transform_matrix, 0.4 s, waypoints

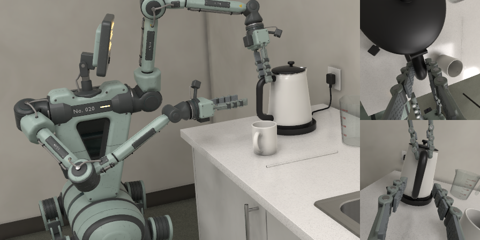R 334 463 143, -11 99 -1, 99 11 0, 53. L 317 580 202, 33 2 -94, 94 7 33, 24. Camera 2044 -277 642, -92 28 -28, 32 94 -8
right matrix: -0.003 0.994 -0.113 0.334 0.006 0.113 0.994 0.463 1.000 0.003 -0.007 0.143; gripper: 0.053
left matrix: -0.073 0.942 0.329 0.317 0.997 0.069 0.024 0.580 0.000 0.329 -0.944 0.202; gripper: 0.024

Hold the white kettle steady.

right matrix: -0.002 0.994 -0.113 0.332 -0.002 0.113 0.994 0.477 1.000 0.003 0.001 0.143
left matrix: -0.073 0.943 0.323 0.317 0.997 0.065 0.036 0.576 0.013 0.325 -0.946 0.204; gripper: 0.000
